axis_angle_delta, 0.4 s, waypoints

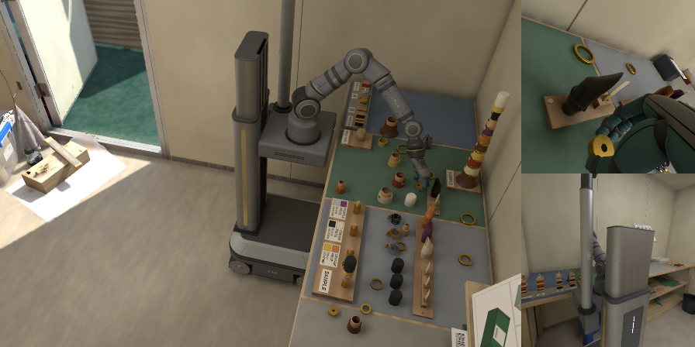R 531 -185 47, 0 0 -100, 51 -86 0, 21, tips 13 22 104, 20 55 105, 5 57 105. Base. Camera 268 -1530 1318, -18 69 -70, 97 25 1

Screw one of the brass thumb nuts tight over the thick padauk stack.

position: -6.3 13.7 7.9; rotation: -0.03 0.01 1.00 11.3; gripper: 0.6; thumb: 0.1 1.2 -0.3; index: -0.1 -0.7 -0.2; middle: 0.0 -0.7 -0.2
base: 0.0 0.0 0.0
